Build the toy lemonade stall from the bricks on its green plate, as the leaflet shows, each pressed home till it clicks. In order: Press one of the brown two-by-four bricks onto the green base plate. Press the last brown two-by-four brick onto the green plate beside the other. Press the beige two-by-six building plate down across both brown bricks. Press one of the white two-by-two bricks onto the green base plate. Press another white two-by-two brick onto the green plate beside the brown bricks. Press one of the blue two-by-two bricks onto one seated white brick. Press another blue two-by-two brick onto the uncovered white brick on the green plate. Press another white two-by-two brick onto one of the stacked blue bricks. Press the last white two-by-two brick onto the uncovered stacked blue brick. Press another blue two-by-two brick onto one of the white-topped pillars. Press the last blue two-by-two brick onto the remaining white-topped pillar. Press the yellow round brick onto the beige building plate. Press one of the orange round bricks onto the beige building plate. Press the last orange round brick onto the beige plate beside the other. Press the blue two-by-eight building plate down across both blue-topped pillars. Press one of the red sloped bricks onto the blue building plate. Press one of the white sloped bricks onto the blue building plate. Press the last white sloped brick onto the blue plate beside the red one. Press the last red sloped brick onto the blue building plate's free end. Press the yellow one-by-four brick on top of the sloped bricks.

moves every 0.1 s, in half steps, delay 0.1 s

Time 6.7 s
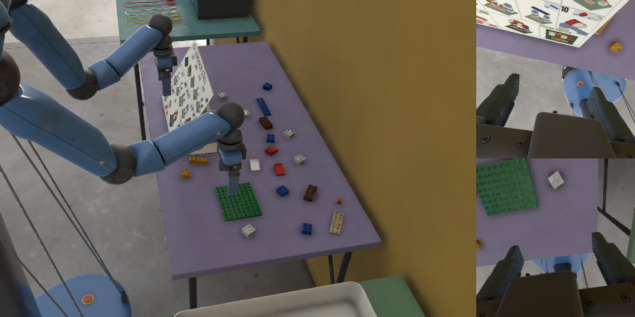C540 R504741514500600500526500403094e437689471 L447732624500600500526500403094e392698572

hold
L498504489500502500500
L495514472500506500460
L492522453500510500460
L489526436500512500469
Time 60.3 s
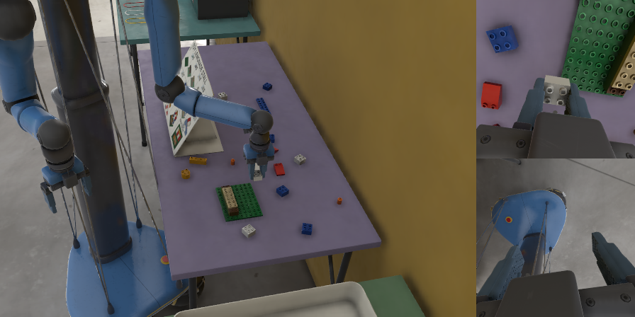C540 R396743491500600500425500434094e351704554 L529784565500600500403500476031e454713593

hold
hold
B500499500
B497494500
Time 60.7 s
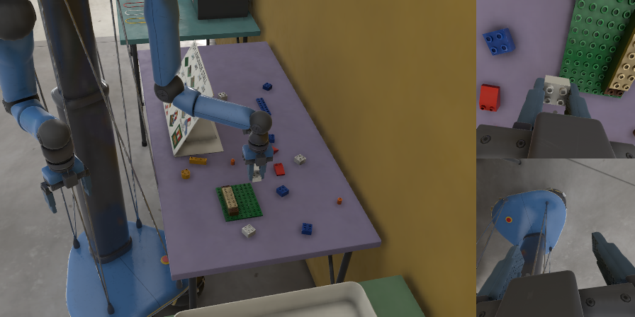C540 R396743491500600500425500434094e351704554 L529784565500600500403500476031e455713593

B492485500
L496498500500500500500 B488479500
B489481500
B493489500
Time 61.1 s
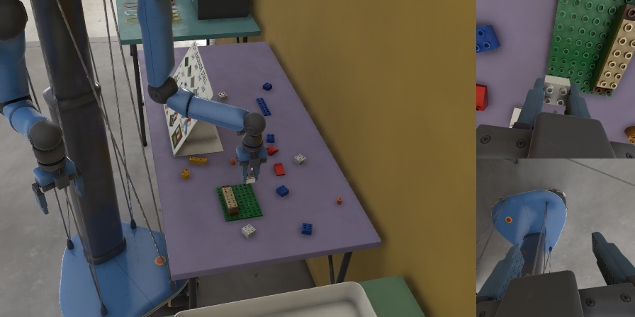C540 R388743489500600500425500434094e343704552 L520784563500600500403500476031e446713591

L502500499
hold
hold
hold
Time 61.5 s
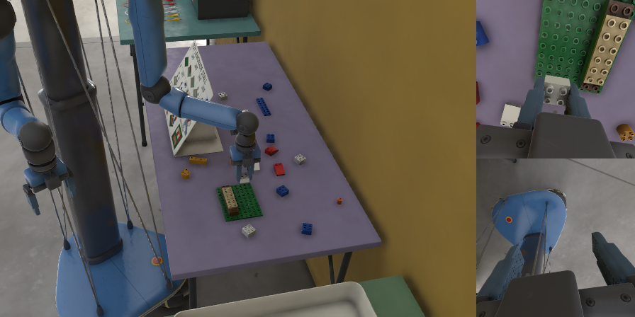C540 R388743490499600500425500434094e342704552 L521784563499600499403499476031e445713591

L496496500
hold
hold
hold
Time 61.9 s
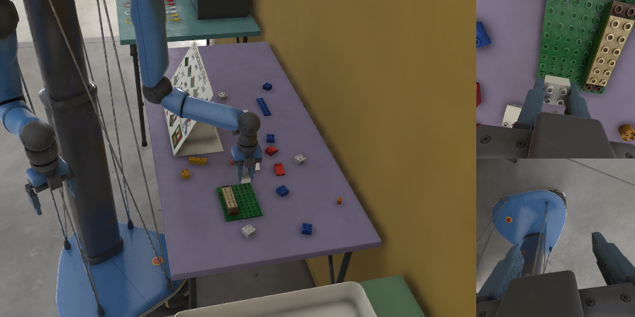C540 R386743489500600500425500434094e342704552 L519783563500600500403500476031e445713591

hold
L504506500
L502518499
L500530500
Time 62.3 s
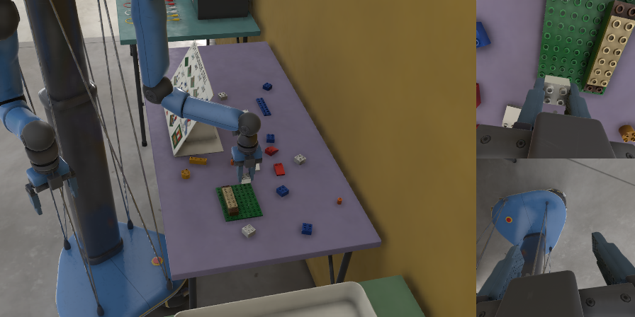C540 R387743489500600500425500434094e342704552 L520786563500600499403500476031e446713591

L500532500
L502526499
L502516499
hold
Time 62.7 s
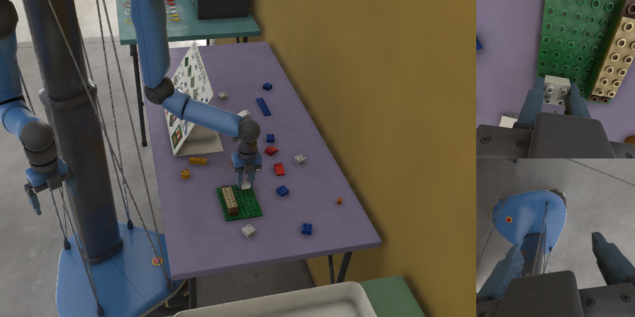C540 R387743489500600500425500434094e342704552 L520791563500600500403500476031e447713590

hold
hold
hold
hold
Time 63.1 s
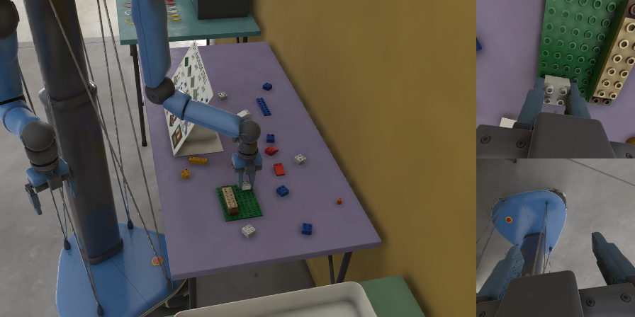C540 R387743489500600500425500434094e342704552 L520791563500600500403500476031e447713590

hold
L499500498
hold
L498498501
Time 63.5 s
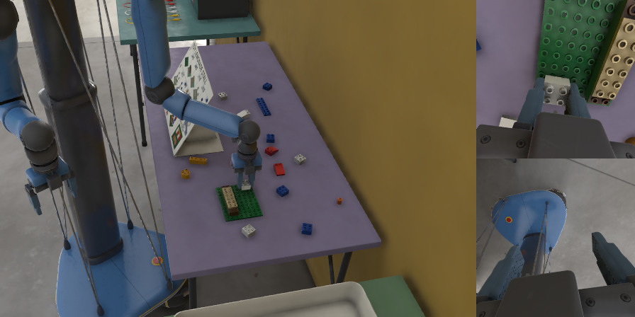C540 R387743489500600500425500434094e342704552 L520791563500600500403500476031e447713590

hold
L500500500
L500506500
L496512502500498500500
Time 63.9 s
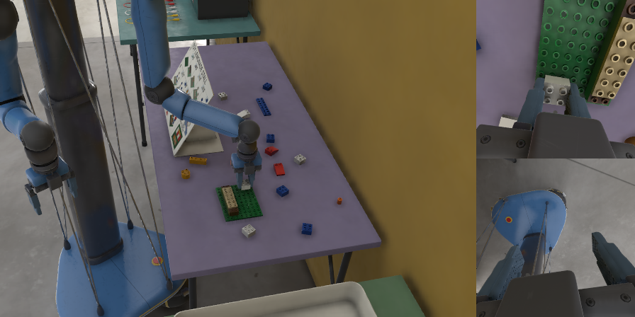C540 R387743489500600500425500434094e342704552 L520792563500600500403500476031e447713590

L496514500
L499510498
L501506497
L500506500
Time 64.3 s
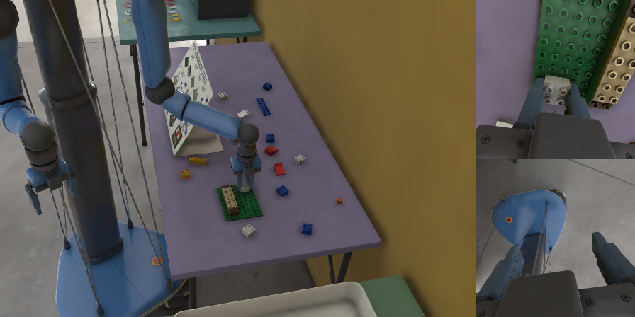C540 R387743489500600500425500434094e342704552 L519794563500600500403500475031e448713590

L500506500
L500508500
L500512500
L500514500
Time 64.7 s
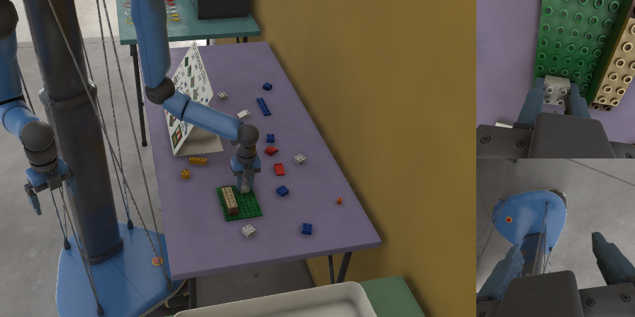C540 R387743489500600500425500434094e342704552 L519795563500600500403500475031e448713590

L500516500
L500514500
L500516500
hold
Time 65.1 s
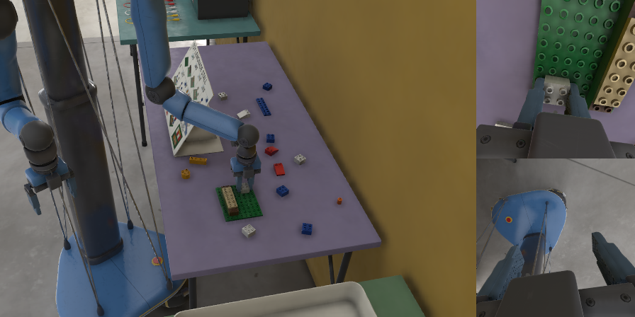C540 R386743489500600500425500434094e342704552 L519795563500600500403500475031e448713590

L500512500
L500508500
L500504500
hold
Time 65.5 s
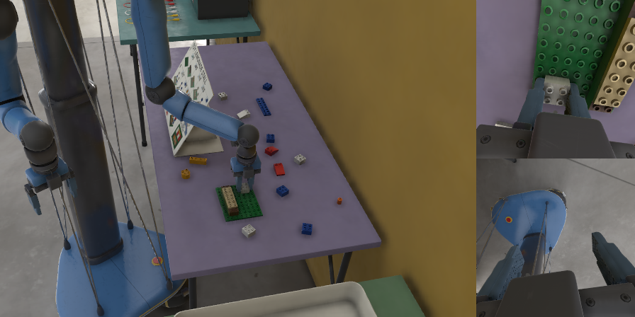C540 R387743489500600500425500434094e342704552 L519795563500600500403500475031e448713590

hold
hold
L500504500500500500512
hold
hold
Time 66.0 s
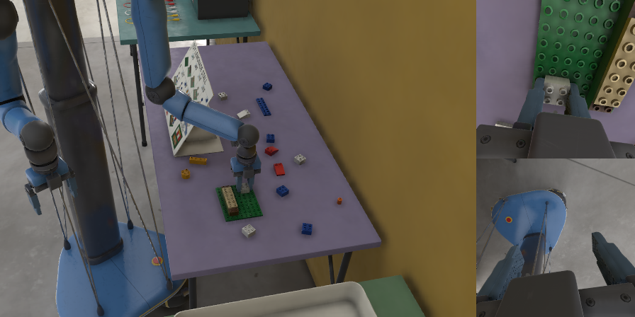C540 R387743489500600500425500434094e342704552 L519795563500600500403500475031e448713590

hold
hold
hold
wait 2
L500476500
